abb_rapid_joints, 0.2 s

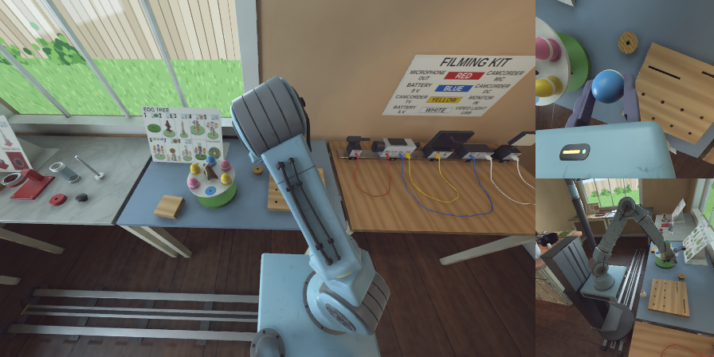R joints -50 38 -37 116 94 29 73, 570 223 212, 48 28 -83, 50 -86 0, 40. Torso joints 577. Base. Head 2 53. Camera 14 187 777, 61 2 -80, 4 -100 0
MoveAbsJ [-49.5,38.1,-37.0,116.4,94.2,28.9,73.5], vmax, fine, tool0;
g_MoveTo 39.5;
Set_torso [577.1];
Set_base [0.0,0.0,0.0];
Set_head [2.0,52.7];

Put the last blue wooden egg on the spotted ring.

MoveAbsJ [-52.9,35.3,-34.7,116.1,88.0,27.7,77.9], vmax, fine, tool0;
g_MoveTo 29.9;
Set_base [0.0,0.1,0.0];
